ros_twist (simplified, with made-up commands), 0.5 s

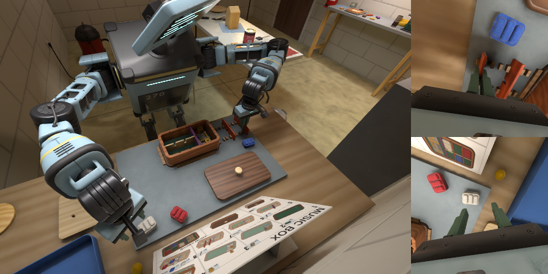R 665 -277 119, -2 0 -100, 56 -83 -1, 54. L 414 280 46, 0 0 -100, 0 -100 0, 5. Base. Camera 880 -180 681, -57 31 -76, 45 89 3

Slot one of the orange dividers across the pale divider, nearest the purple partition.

right_twist: {linear: {x: 0.000, y: 0.000, z: 0.000}, angular: {x: 0.00, y: 0.00, z: 0.00}}
right_gripper: {position: 0.054}
left_twist: {linear: {x: 0.000, y: -0.035, z: 0.129}, angular: {x: 0.00, y: 0.00, z: 0.00}}
left_gripper: {position: 0.000}
cmd_vel: {linear: {x: 0.000, y: 0.000}, angular: {z: 0.000}}
